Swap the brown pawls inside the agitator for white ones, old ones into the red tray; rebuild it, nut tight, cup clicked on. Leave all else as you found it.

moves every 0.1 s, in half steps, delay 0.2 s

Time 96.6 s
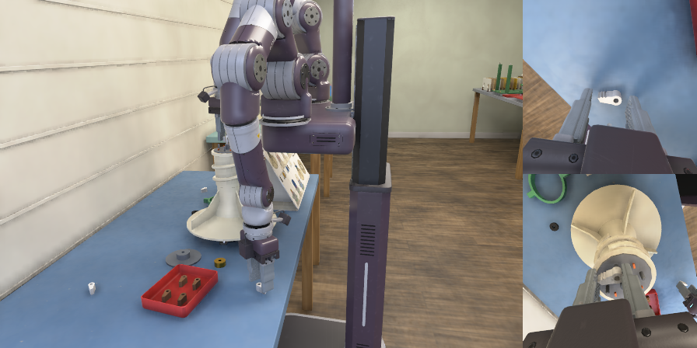C517 R472563553500600500587500452031e505447568 L493631456500600500446500584046e488505446

R500510502 L502508500
R500510502 L500508500
R500508502 L500506502
R500510500 L500506502
R500508500 L500506500
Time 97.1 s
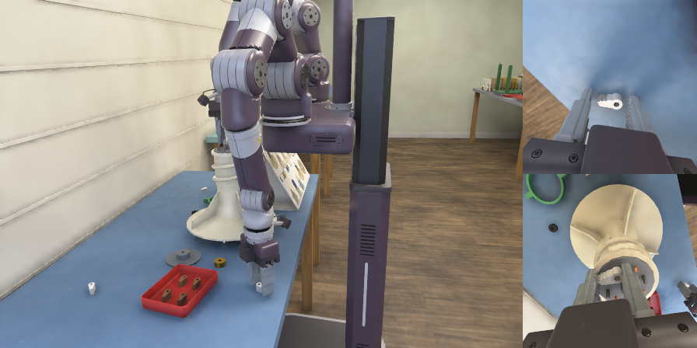C517 R472565553500600500587500451031e504448568 L493633456500600500446500584046e488507445

L500504500
hold
hold
hold
R500502502500500500514 L500498500500500500460
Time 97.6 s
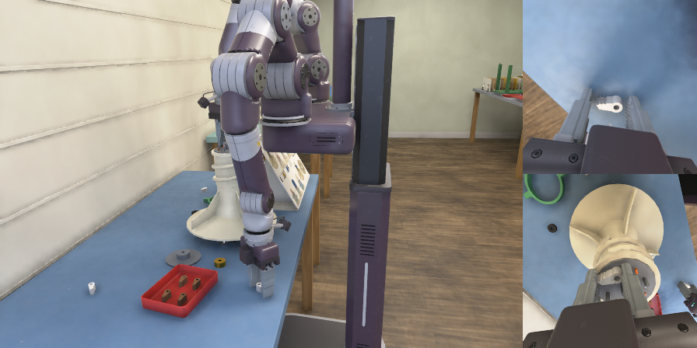C517 R472566553500600500587500451031e503448567 L493634456500600500446500584046e488508445

R500502502500500500511 L500498500500500500460
L500500500500500500469
hold
R500488502 L500488502
R501468504500498500500 L500468502
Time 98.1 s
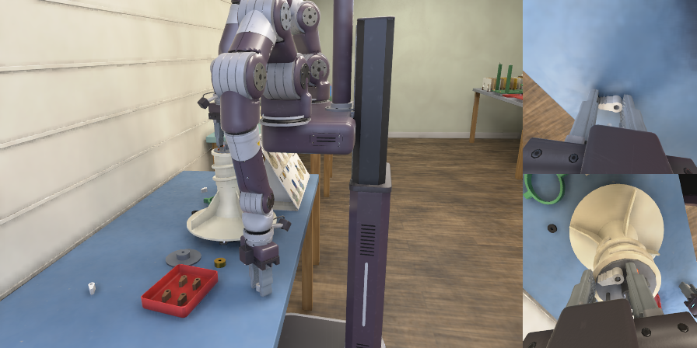C517 R472567553500600500587500451042e503449567 L493634456500600500446500584031e488508445

R495462517500494500500 L492446502498504500500
R487476537500488500500 L482430503500512500500
R477496559500482500500 L461422508500522500500
R468514575502476500500 L433420513502536500500
R462528591502468500500 L419422522502538500500
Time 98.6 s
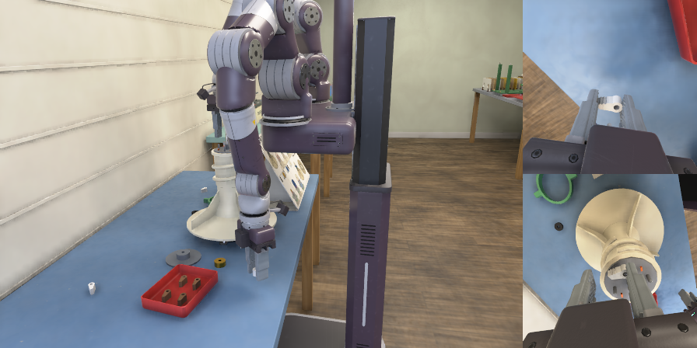C517 R469561560500600499591500458042e505445573 L489619456500600499453501588031e484493450

R459540604502464502500 L417422534502530500500
R458550610502462502500e469518528 L426422551502510502500e459422573
R460556610502460502500e475526529 L442420568502486502500e461420575
R462564607502458500500e477532531 L465426574500464500500e468428569
R461570605502460500500 L487454551502468500500e480456543
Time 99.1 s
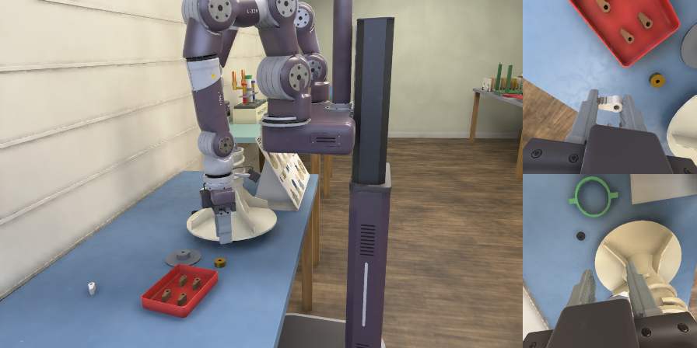C517 R458571585500600500599500489042e494454585 L469598468500600499467501594031e472472470

R471558581502470500500 L500486520502484500500
R486530541502484502500 L500500502
hold
hold
hold
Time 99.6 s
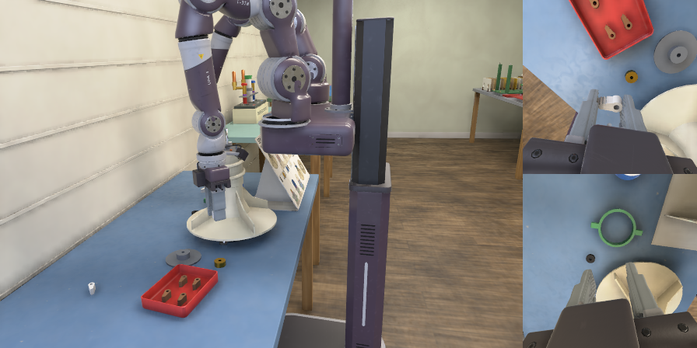C517 R452582601501600499599499511042e486464594 L467593475500600500453500588031e469466475

R496510513500494502504 L483486509e498488513
R491522526500488502500e496506509 L465472519500498502500e488474525
R488534541502484500500 L445458531500496502500
R484544552502480500500 L437446543500494500500
R480554563500474500500 L441432562500488500500
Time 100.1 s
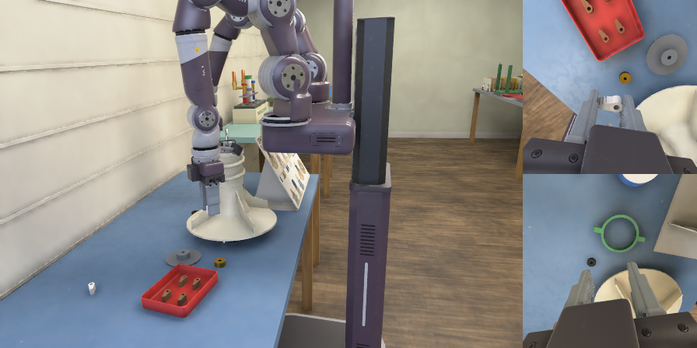C517 R451586605500600500598500518046e484468597 L460588478499600500452500588031e468461480

R475560572500470502500 L457422584500480500500
R474566578502468502500 L489424602502474500500
R474568578502468502500 L519428608502470500500
R474568578502466502500 L537434609502466500500
R474566578502466502500 L547438609504464497500
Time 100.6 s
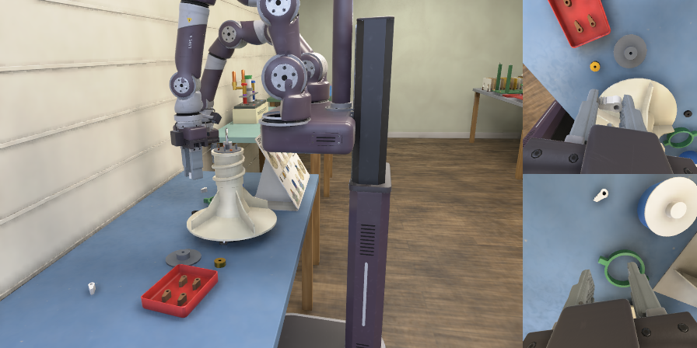C517 R444603623500600500590500543046e477485610 L453569501499600499436500577031e480447498

R475568572502470502500 L554450612504466497500
R478568563502474502500 L558462611504468497500
R484566546502482502500 L556480601504472497500
R491560528502490502500 L551494584504476497500
R496548513502494502500 L538512558502484498500
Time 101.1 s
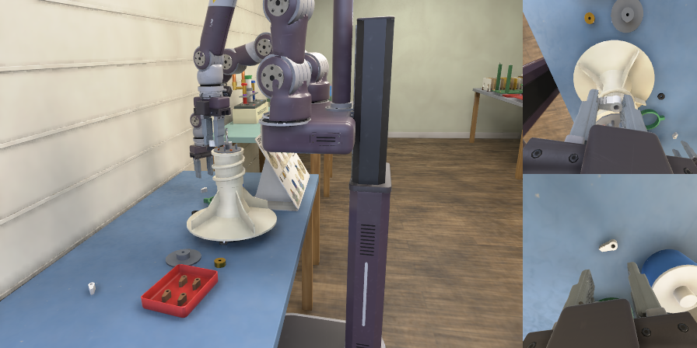C517 R438621640500600499577500564046e474507621 L466557529499600499417500555031e495441507

R497536505 L523522532502492498500
R498520500 L511518514
hold
hold
hold
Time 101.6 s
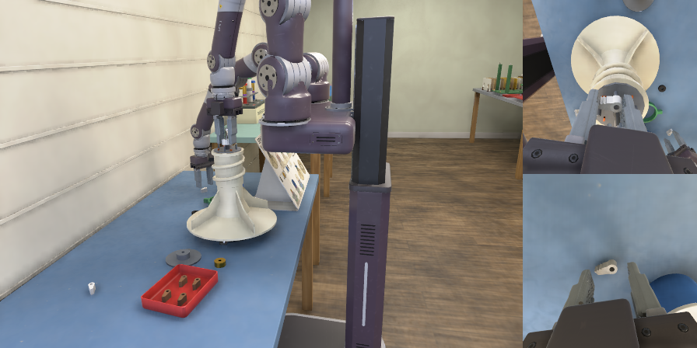C517 R437629642500600500575500566046e474516621 L471560538500600500413500549031e495442513

hold
hold
L502500498
R502498498
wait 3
R500500498500502500500 L502502500500498502500
R497502496500504500500 L500504500500496502500
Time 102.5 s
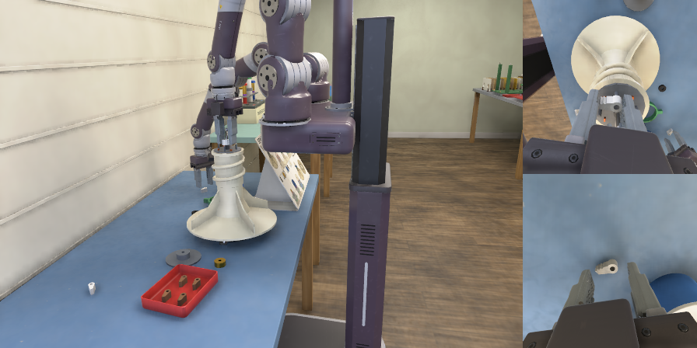C517 R437629642500600500575500566046e474516621 L472560538500600500413500549031e495442513

R495506497500506500500 L500506500
R495506497500506500500 L500506498502498500500
R498508498 L502506498
R500508498500502500500 L502506500
R500508498 L502508500
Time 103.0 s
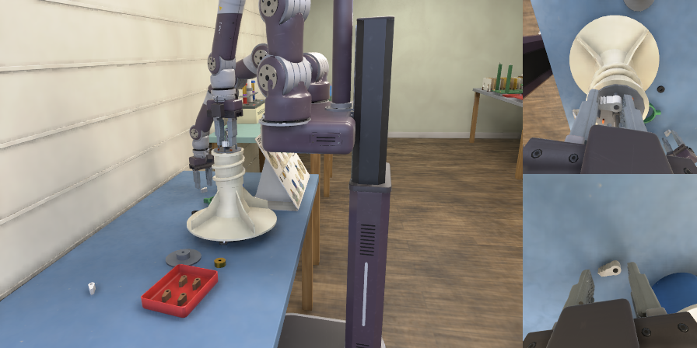C517 R436630641500600500578500563046e474518621 L471562538500600501412499547031e494443513

R500508500 L502508500
R502510500 L502508498
R502508500 L502508498
R500508500 L502510500
R500508500 L502510500
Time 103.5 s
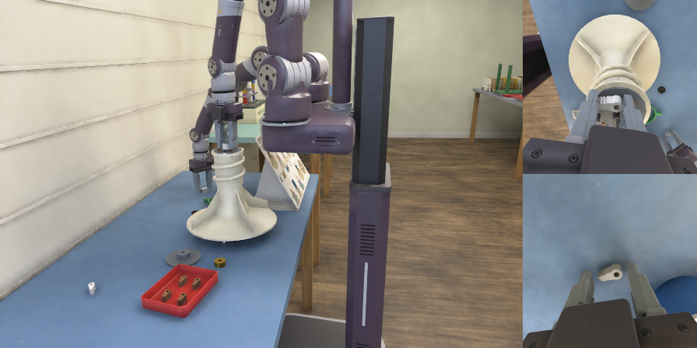C517 R436633641500600500578500562046e474521621 L471564538500600501412499547031e492444515

R500506498 L502508498
R500502498
hold
R502500500
hold
hold
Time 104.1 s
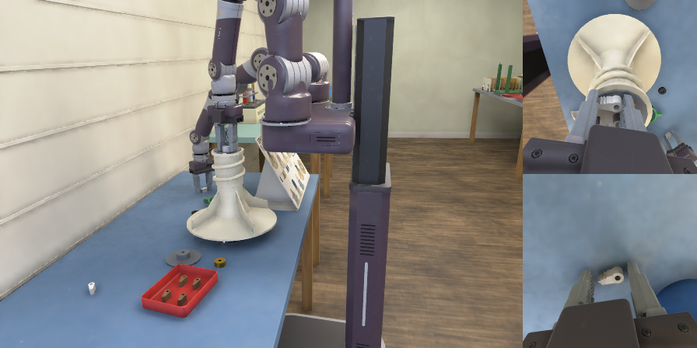C517 R436635642500600500578500562046e474522621 L471565538499600501412499547031e492445516

R502498500500500500460 L502502498498500500514
R502498500500500500460 L502502498498500500511
R500498498500500500469
hold
R500496500 L500496500
R502478500 L500480500
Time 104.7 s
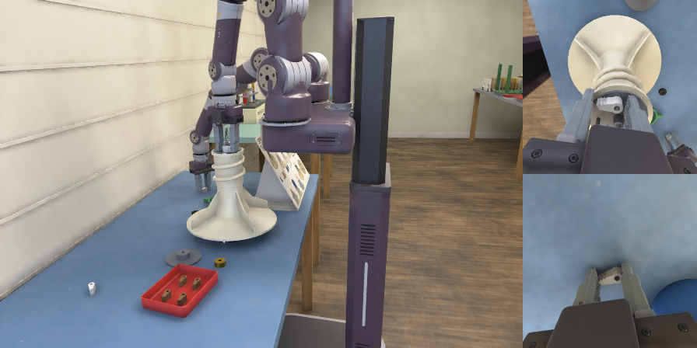C517 R436634641500600500578500562031e474522621 L472566538499600500412500547042e491445516

R503456495500496500500 L498466498
R507430484500484500500 L486468489500504500500
R515416471500470498500 L470480479500508500500
R524412446500444498500 L455500466500510498500
R535414426500420498500 L441518458500512500500
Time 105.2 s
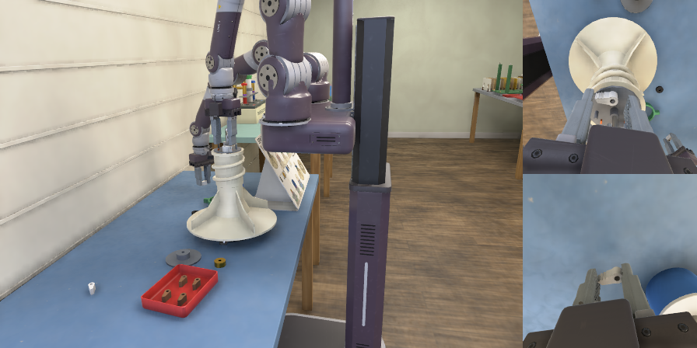C517 R438619637499600501567500574031e474508619 L467560535500600500414500550042e493442512

R540416413500406498500 L431532448500516500500
R543416408499402496500 L423540439500520502500
R545418406499400496500 L420546434500520502500
R545418406499398496500 L422550432498520502500
R545420406499398496500 L424554431498520502500
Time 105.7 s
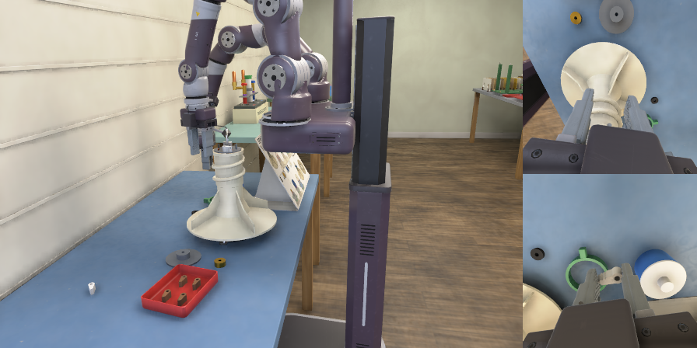C517 R447599617499600501497499600031e479480606 L449568522501600501421500562042e478449509

R545420406499398496500 L426558431498520502500
R545418406500398498500 L428560430498520502500
R545418406500400498500 L431560430498520502500
R545420406500400498500 L431560428498522502500
R545420406499398496500 L431562428499522504500
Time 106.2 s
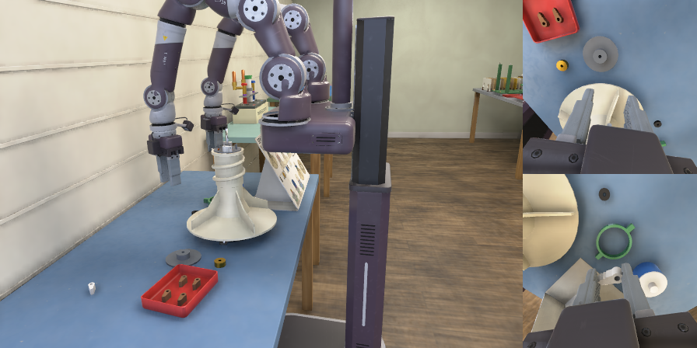C517 R459578593499600501419498559031e492459589 L430583504501600501434500575042e458463500

R547422405499398496500 L431562430499520504500
R547422403499398496500 L431562430498520502500
R546428400499398496500 L431562430498520502500
R545432398497400496500 L431564428498520502500
R543442404498406498500e551472478 L431564428498520502500
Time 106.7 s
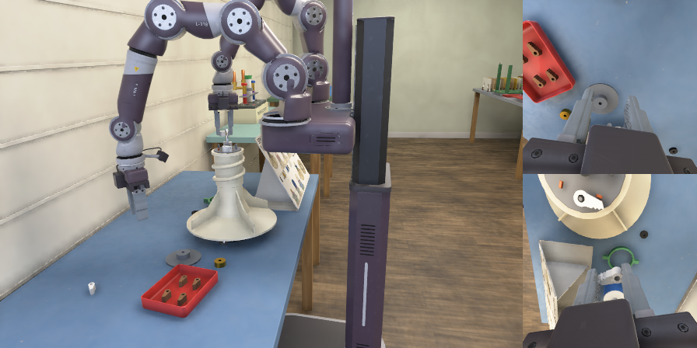C517 R470558569499600502404500471031e512445577 L412599486501600501449500586042e445481488

R538456413498418498500e535478481 L431562430498520502500
R532476425497432496500e517490481 L433564436498520502500
R527500440497446496500e500500480 L440568442498518502500
R517530460500464498500 L455568456499512504500
R510556478500480500500 L472564471499508504500
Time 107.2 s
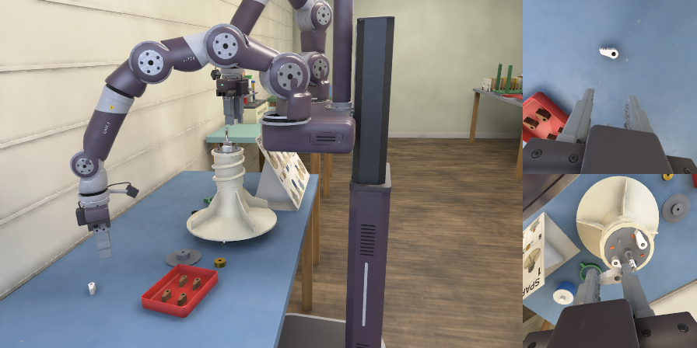C517 R479549548500600501445500417031e520440572 L394616468501600501465500594042e438506477

R504560491498492500500 L487554484
R502546500 L495542495498502502500
R502524502 L500524500
R502508500
hold
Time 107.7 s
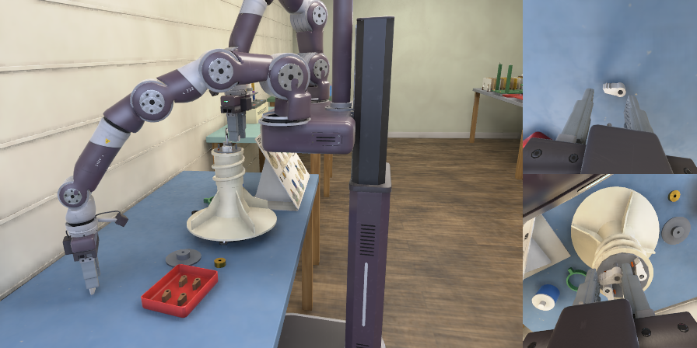C517 R480561545500600500452500412031e513445566 L390628464500600500469500595042e437521475

R502500502
hold
hold
L500498502
R502500502
L500498502
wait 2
R500500502 L498500500500502500504
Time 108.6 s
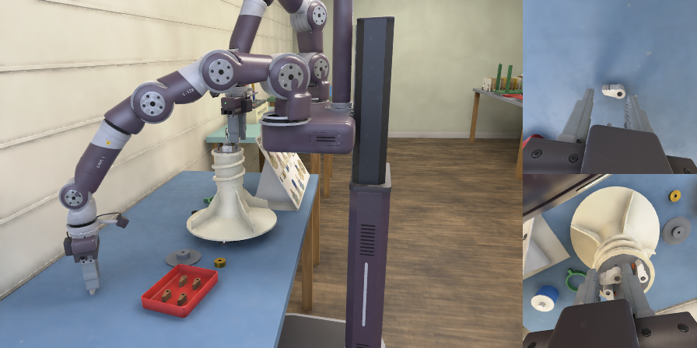C517 R481561545500600500452500412031e513445566 L390628464500600500469500595042e437521475

R500504502500498500500 L496502501
R498506502 L494504501500504500500
R500506502500498500500 L492504502500506500500
R500506502 L492504502
R502506502 L494506501500502500500
